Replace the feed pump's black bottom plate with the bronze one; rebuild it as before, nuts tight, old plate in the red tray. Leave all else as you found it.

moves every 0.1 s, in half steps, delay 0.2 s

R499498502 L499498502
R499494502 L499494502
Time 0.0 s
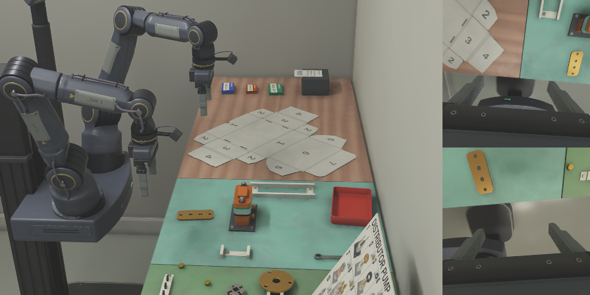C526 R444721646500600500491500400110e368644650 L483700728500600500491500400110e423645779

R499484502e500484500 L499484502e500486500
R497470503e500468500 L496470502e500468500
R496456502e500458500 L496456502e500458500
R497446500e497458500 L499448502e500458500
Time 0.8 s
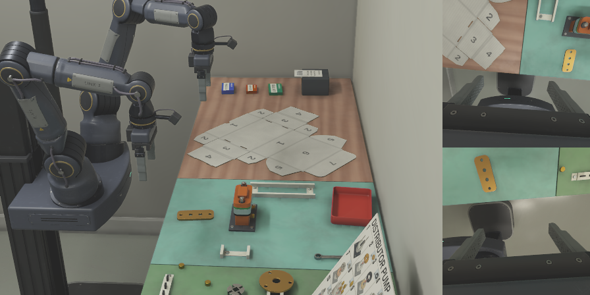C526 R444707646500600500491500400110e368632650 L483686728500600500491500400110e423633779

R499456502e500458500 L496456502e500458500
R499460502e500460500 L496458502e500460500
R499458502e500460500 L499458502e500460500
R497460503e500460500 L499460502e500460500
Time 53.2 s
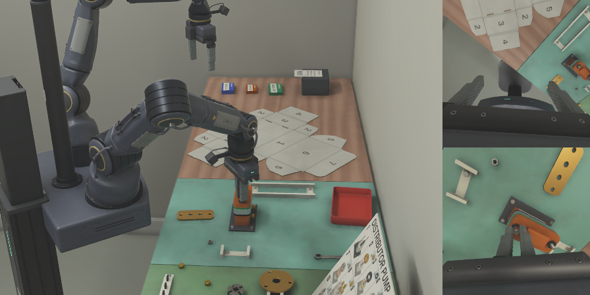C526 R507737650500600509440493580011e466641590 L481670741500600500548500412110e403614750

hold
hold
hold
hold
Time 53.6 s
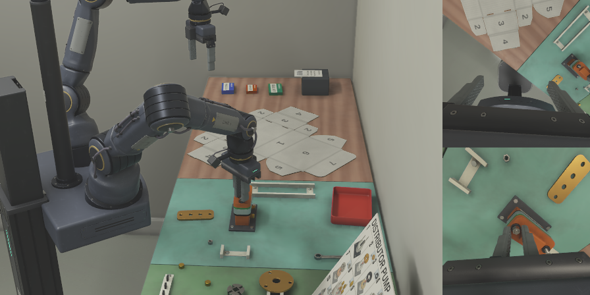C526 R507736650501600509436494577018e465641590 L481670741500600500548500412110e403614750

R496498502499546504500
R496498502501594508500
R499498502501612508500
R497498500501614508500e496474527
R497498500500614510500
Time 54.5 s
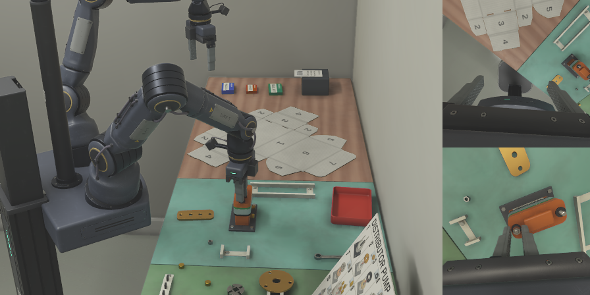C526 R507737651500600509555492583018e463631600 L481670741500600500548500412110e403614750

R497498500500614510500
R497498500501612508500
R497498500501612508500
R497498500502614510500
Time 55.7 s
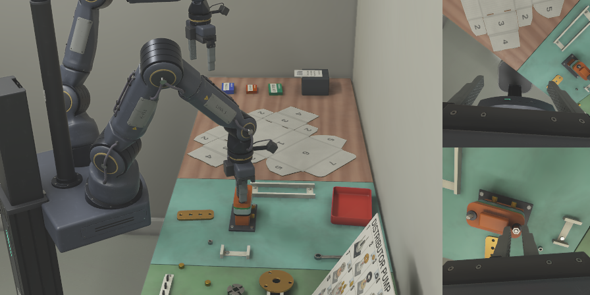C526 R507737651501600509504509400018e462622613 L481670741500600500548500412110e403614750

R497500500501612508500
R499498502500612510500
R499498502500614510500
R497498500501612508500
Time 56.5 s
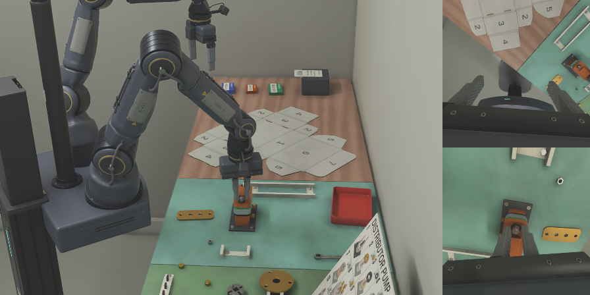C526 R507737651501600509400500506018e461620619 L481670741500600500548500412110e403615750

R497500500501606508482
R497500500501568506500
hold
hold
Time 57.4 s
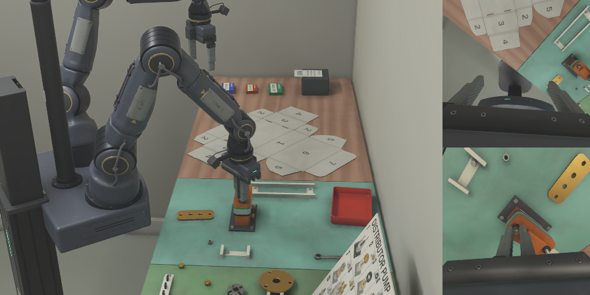C526 R507737650501600509436494577011e461619622 L481670741500600500548500412110e403615750

R497498500498408493500
R496498502499388489500e502506481
R496498502499386489500
R496498502499388489500
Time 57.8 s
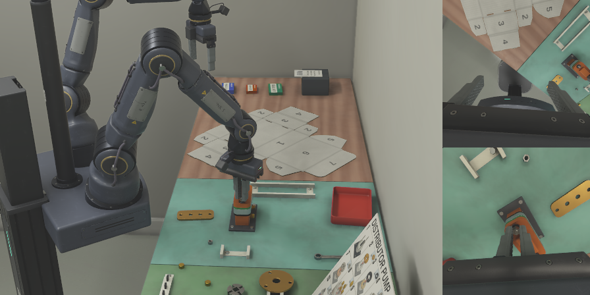C526 R507737650501600509406498533011e461620620 L481670741500600500548500412110e403615750

R496498502499386489500
R496498502499384489500
R496498502499384489500
R496498502502386488500
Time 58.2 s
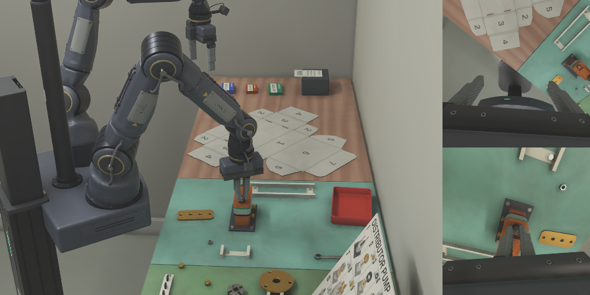C526 R507737650500600508412504453011e462621617 L481670741500600500548500412110e403614750

R496498502502388488500e501508480
R496498502500388490500
R496498502500388490500
R496498502500386490500
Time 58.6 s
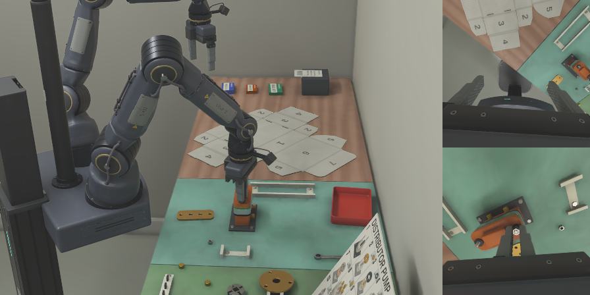C526 R508737651500600508476508403011e462623614 L481670741500600500548500412110e403614750

R494498501502386488500
R494498501502388488500
R494498501500388490500e499512479
R494498501499386489500
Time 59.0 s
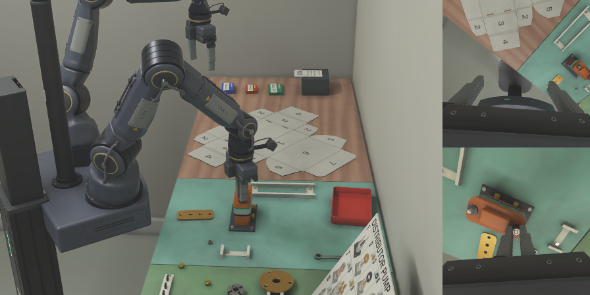C526 R507737651501600509556507418011e462624611 L481670741500600500548500412110e403614750

R496498499499386489500
R496498499498386490500
R496498499498386490500e506516477
R496498499499386489500
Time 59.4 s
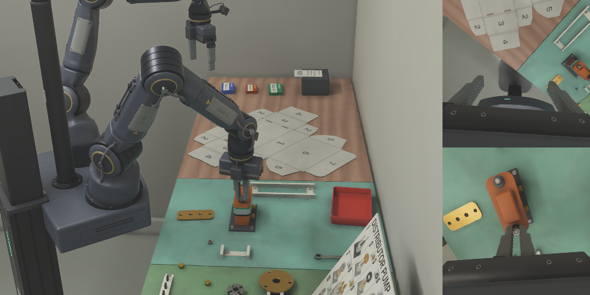C526 R507737651500600509599501486011e463627607 L481670741500600500548500412110e403615750

R497498500499388489500
R497498500500386487500
R497498500500388487500e501520473
R497498500500386487500
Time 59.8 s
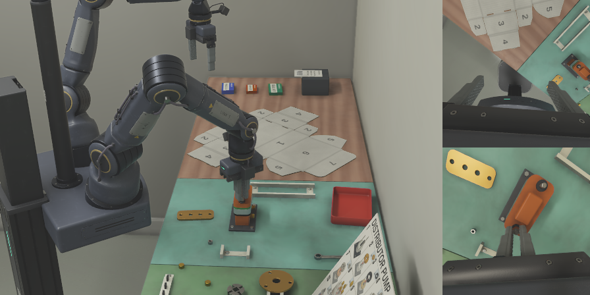C526 R507737651499600508577495564011e464630602 L481670741500600500548500412110e403615750

R497498500500386487500
R497498500502388488500
R497498500502386488500e504532467
R497498500502384488500
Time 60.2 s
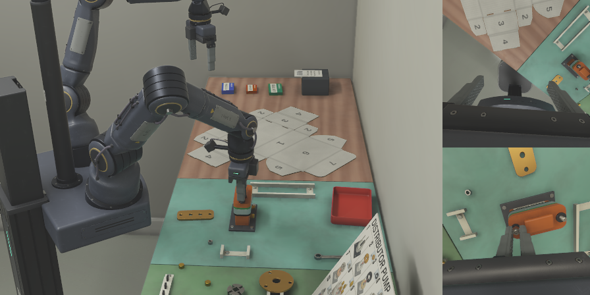C526 R507737651500600508504492600011e464635596 L481670741500600500548500412110e403615750

R497498500500396490510
R497498500501432493507
R497498500501476496500
hold
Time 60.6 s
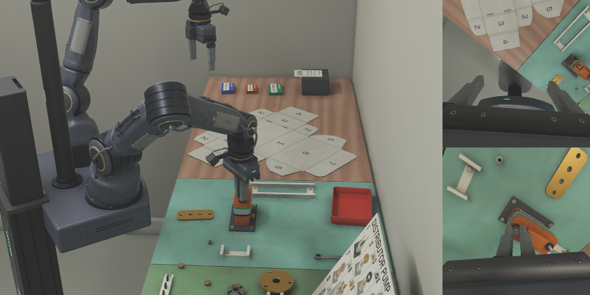C526 R507737650500600508438494578016e465641591 L481670740500600500548500412110e403615750

R497498503500500500500
hold
hold
hold
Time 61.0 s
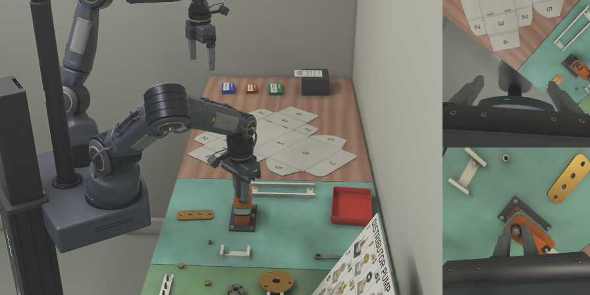C526 R507737651501600509436494577018e465641590 L481670741500600500548500412110e403615750

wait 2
R497498500500546503500
R497498500499592507500e497476523
R497496500498610509500
R497496500500614510500
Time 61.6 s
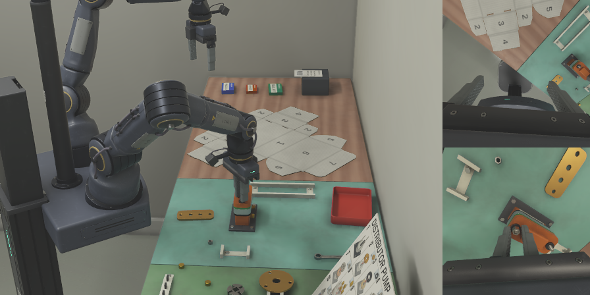C526 R507737651501600508464493593018e465638593 L481670740500600500548500412110e403615750

R499498502501616508500
R499498502499614507500
R497498500498614509500e501480524
R497498500499612507500
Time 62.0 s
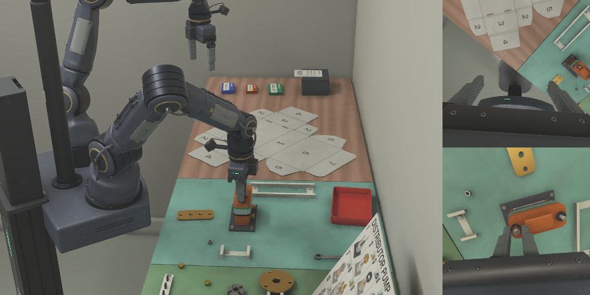C526 R507737651501600507546493588018e464632600 L481670741500600500548500412110e403615750

R497498500499612507500
R497498500499614507500
R497498500499614507500
R497498500498612506500e501490518
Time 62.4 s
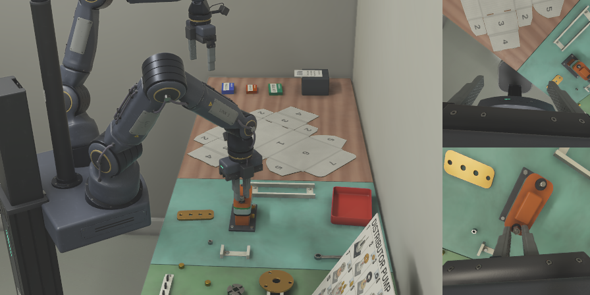C526 R507736651500600506597498524018e463628605 L481670741500600500548500412110e403615750

R499498502498614506500
R497498500499614507500
R497498500499612504500
R497498500499612504500
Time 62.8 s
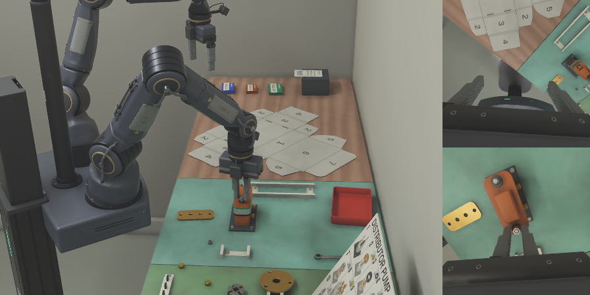C526 R507736651500600505583503444018e463625609 L481670741500600500548500412110e403615750

R497498503499612504500
R497498500499616504500e501496511
R497498500499614504500
R497498500499612504500
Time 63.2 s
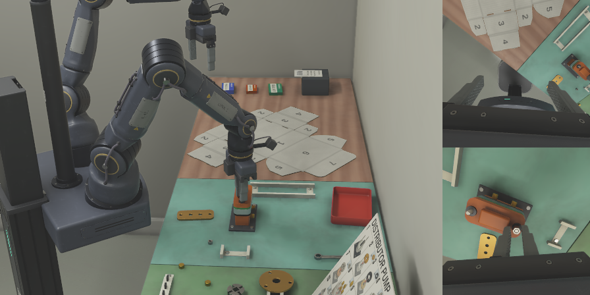C526 R507736651500600504514503401018e463623613 L481670741500600500548500412110e403615750

R499498502497612503500
R497498500499612502500
R497498500499616502500
R497498500499616502500
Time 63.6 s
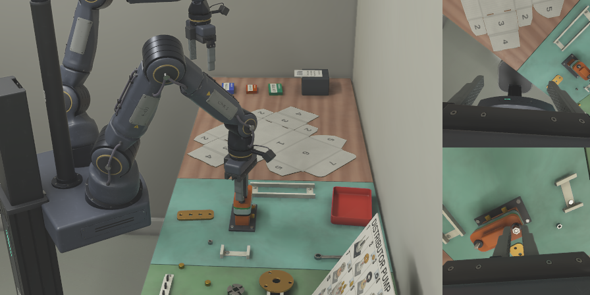C526 R507736651500600502437502422018e463622617 L481670741500600500548500412110e403615750

R499498502499616502500e502498510
R497498500499612502500
R498498499499616502500
R497498500499614502500
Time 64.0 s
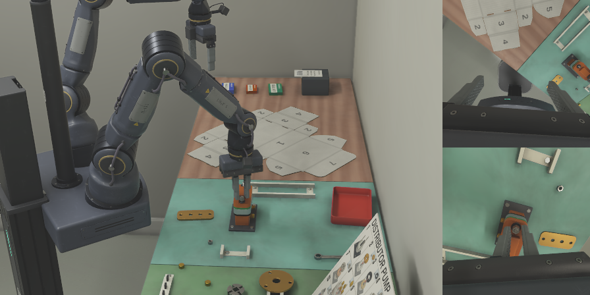C526 R507736651500600501400500496018e462621619 L481670741500600500548500412110e403615750

R497498500500612500500
R497498500498606499482
R497498500498568499500
R497498500500526500500
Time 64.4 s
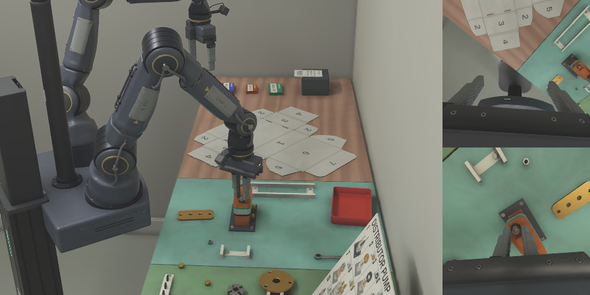C526 R507736651500600500428500569018e462620623 L481670741500600500548500412110e403615750

hold
hold
hold
R496498502500454500500
R496498502499408502500
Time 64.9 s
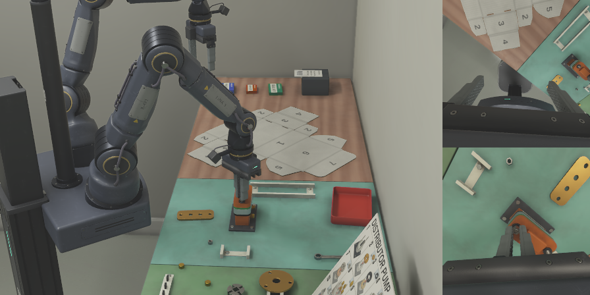C526 R507736650500600500437500577011e462619623 L481670741500600500548500412110e403615750

R496498502499386502500
R496498502500384500500e505508481
R496498502500382500500
R496498502500384500500
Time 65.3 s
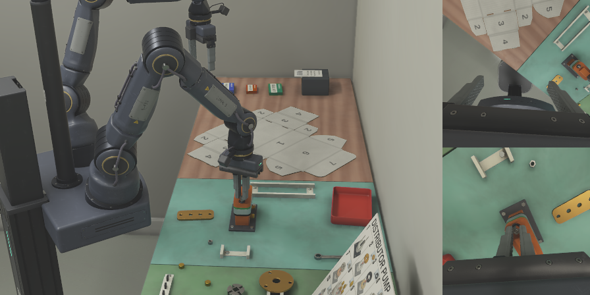C526 R507736650500600500403500525011e462620621 L481670740500600500548500412110e403615750

R496498502500386500500
R496498502500386500500
R496498502500384500500
R496498502499384502500
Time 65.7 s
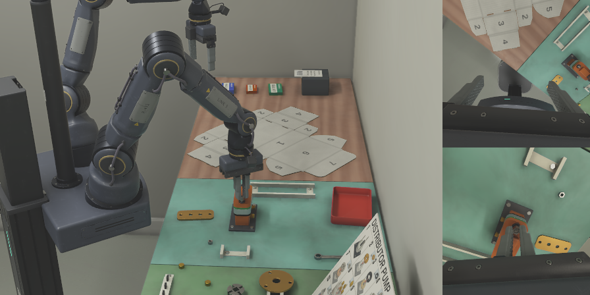C526 R507736650500600500417500444011e463621618 L481670741500600500548500412110e403614750

R496496502499384502500e505510481
R496496502500386500500
R496496502500388500500
R496496502500388500500
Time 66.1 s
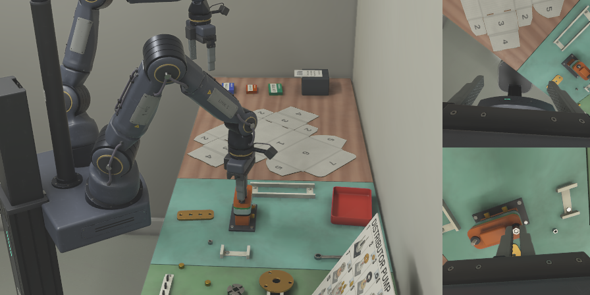C526 R507736651500600500487500401011e463623615 L481670740500600500548500412110e403615750

R496496502500384500500
R496496502500384500500e505512481
R496496502500384500500
R496496502500386500500
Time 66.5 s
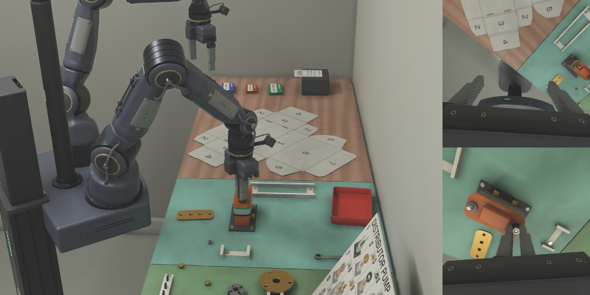C526 R507736651500600500564500423011e464625612 L481670741500600500548500412110e403614750

R497496500500388500500
R497496500500386500500
R497496500500386500500e505516478
R497494500500384500500
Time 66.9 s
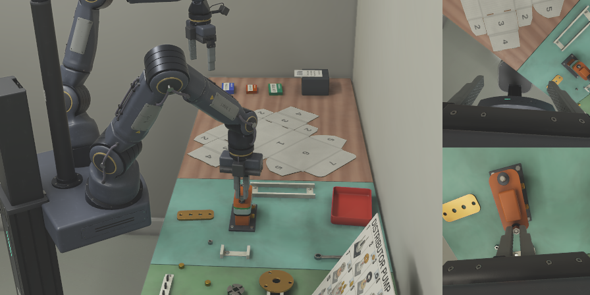C526 R507736651500600500600500496011e465627608 L481670741500600500548500412110e403614750

R497494500500386500500
R497494500500384500500
R497494500500386500500e506520474
R497494500500388500500
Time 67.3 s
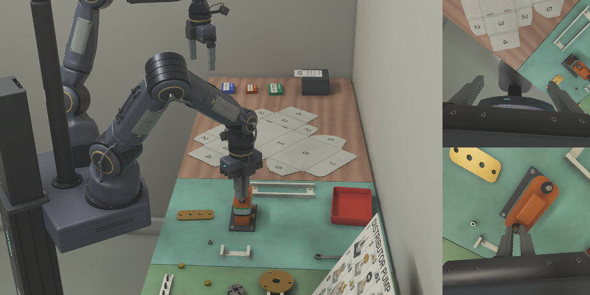C526 R507736651500600500569500572011e465630604 L481670741500600500548500412110e403615750

R497494500500386500500
R497494500500388500500
R496494502500386500500e506526474
R496494502500394500500
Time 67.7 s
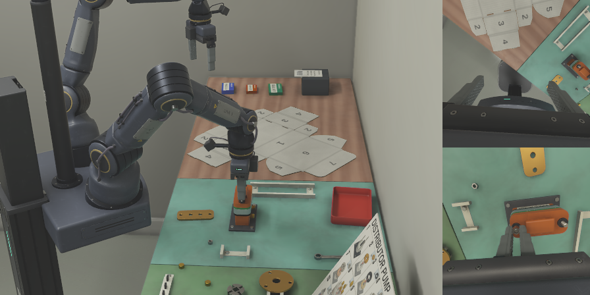C526 R507736651500600500493500600011e467634599 L481670741500600500548500412110e403615750

R496494502500434500500
R496494502500476500500
hold
hold
